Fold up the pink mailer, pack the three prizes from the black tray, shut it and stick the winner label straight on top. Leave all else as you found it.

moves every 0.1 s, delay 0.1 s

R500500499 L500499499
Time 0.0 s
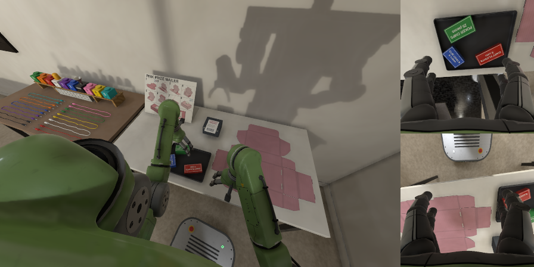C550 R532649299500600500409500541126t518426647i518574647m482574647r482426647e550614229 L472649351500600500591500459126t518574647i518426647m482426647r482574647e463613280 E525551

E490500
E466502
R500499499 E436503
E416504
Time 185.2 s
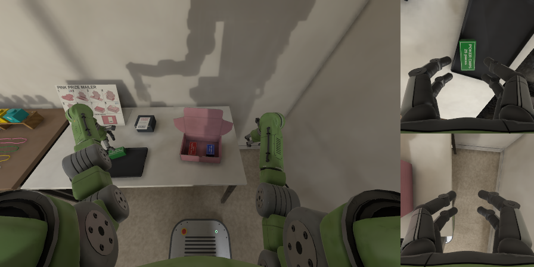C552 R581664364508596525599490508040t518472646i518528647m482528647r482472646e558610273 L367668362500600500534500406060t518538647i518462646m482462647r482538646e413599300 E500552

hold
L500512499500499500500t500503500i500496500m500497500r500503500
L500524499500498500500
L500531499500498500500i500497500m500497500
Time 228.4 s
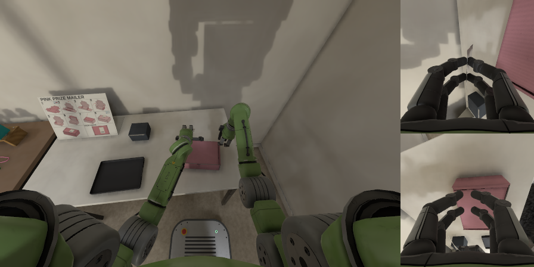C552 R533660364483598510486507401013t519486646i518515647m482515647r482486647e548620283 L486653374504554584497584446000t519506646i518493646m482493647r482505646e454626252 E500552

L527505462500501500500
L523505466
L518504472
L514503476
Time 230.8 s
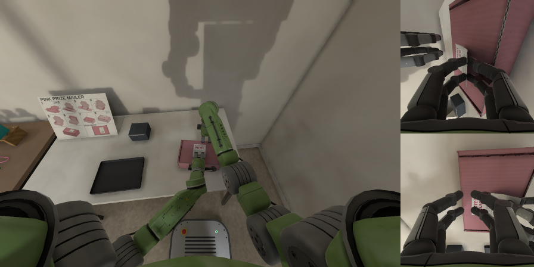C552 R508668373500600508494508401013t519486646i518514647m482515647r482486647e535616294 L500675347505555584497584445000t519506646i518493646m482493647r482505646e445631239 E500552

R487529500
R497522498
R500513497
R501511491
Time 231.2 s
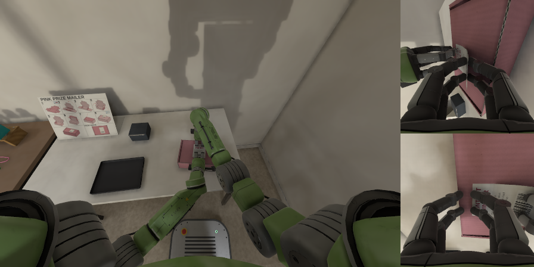C552 R501677374501600509495509401011t519486646i518513646m482513646r482486647e530618297 L500675347505554584497584446000t519506646i518493646m482493647r482505647e445631239 E500552

R501510486i500503502
R501510482i500506503m500506503
R501510480i500507503m500507503
R502509485i500509503m500508503r500504499
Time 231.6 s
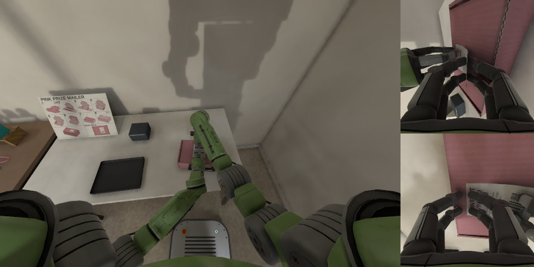C552 R501678370500599511494511401007t519486646i518509644m482510645r482482647e531620293 L500675347505555584497584445000t519506646i518493646m482493647r482505647e445631239 E500552

R502509491i500510504m500509504r500505500
Ri500511504m500510504r500505499
Ri500513504m500511504r500505499
Ri500513504m500512504r500505499 Lt500498499i500506497m500509496r500493497
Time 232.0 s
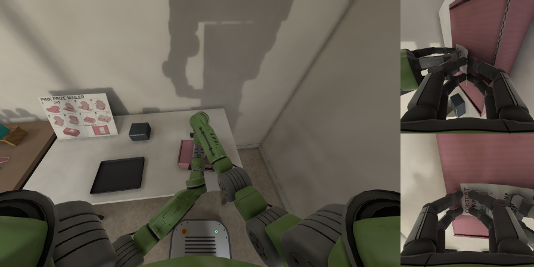C552 R501678368500599511494511401007t519486646i518509644m482510645r482484647e531621291 L500675347505555584497584446000t519506646i518493646m482493647r482505647e445631239 E500552

Ri500515505m500514505 Lt500499500i500502499m500503499r500498499
Ri500515505m500515505r500503500 Lt500501500i500499500m500499500r500501500
Ri500516505m500515505 Lt500501500i500499500m500499500r500501500
Ri500517506m500516506r500502500 Lt500502500i500498500m500498500r500502500
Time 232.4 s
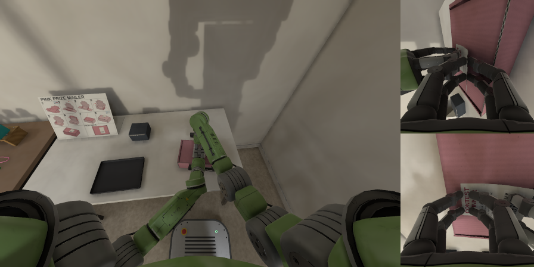C552 R501678368500599510494510401009t519486646i518511645m482510645r482487647e531621291 L500675347505555584497584446000t519506646i518492646m482492647r482506647e445631239 E500552

Ri500517506m500517506 Lt500503500i500497500m500497500r500503500
Ri500517506r500501500 Lt500507500i500494500m500494500r500508500
Ri500517506m500517505r500499500 Lt500509501m500494500r500510500
Ri500517505m500517505r500498500 Lt500509501i500496501r500510500
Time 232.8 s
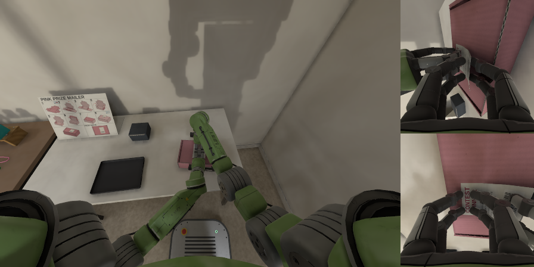C552 R501677368500599510494510401011t519486646i518513646m482512646r482488647e531621291 L500675347505554584497584446007t519511646i518488646m482488647r482510646e445631239 E500552

Ri500517505m500517504 Lt500507501r500509500
Ri500517505m500517504 Li500498501r500509501
R502513495i500517505r500499500 L500502497t500503500i500499500m500499500r500509501
R502515495i500517505 L500501495i500502499m500502499r500505501
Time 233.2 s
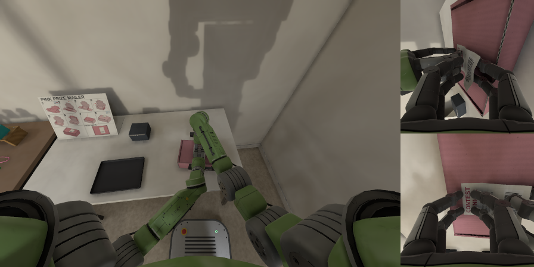C552 R501677368500599510494510401012t519486646i518514646m482515646r482486647e531621292 L500675348505554584497584446017t518519646i518485647m482485647r482514646e445631240 E500552

R502516494 L500501493t500495499i500507498m500507498r500497499
L499501491t500491497i500511496m500511496r500491497
Rm500514504 L499501489
Rm500513504 L499500489t500495499i500505499
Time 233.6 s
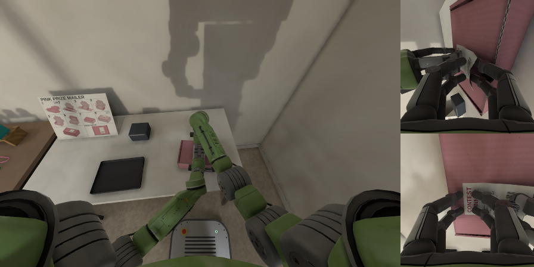C552 R500677368500600510494510401015t519486646i518517647m482518647r482486647e531621292 L500675346505554584497584446006t518514646i518493644m482493644r482510645e444631239 E500552

Rm500510504 L499499488t500498500i500500501m500501500r500498499
Ri500510504m500507504 L499500489t500499500i500497502m500499501r500500499
Ri500507503m500504503 L499500489t500501500i500496502m500499501r500501500
Ri500504503m500501502 L499500488t501499499i500498501m500500501
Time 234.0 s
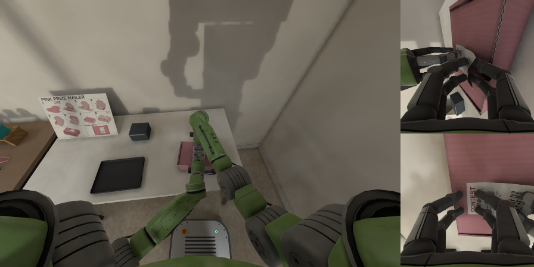C552 R500677368500600509495509401021t519486646i518522648m482524648r482486647e531620293 L500675343505554584497584446004t518514646i518494645m482492645r482510646e442631238 E500552

Ri500502502m500499502 L499500486i500499501m500500501
Ri500502502m500498501 L499500490t500502500i500492501m500492501r500508501
Ri500502502m500498501 L500500496t500502501r500507501
Ri500502502m500498501 Lt500502501m500494501r500505501
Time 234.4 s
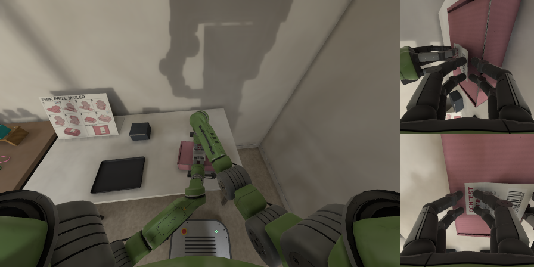C551 R500677369500600509495509401017t519486646i518518648m482520648r482486647e531620294 L500674339505554584497584446009t519514646i518489646m482489646r482513646e440630237 E500552

Ri500502502m500498501
Ri500501502m500497501
Rm500496501
Ri500500501m500495500
Ri500500501m500495500 L501502504
Ri500500501m500494500 L501504505
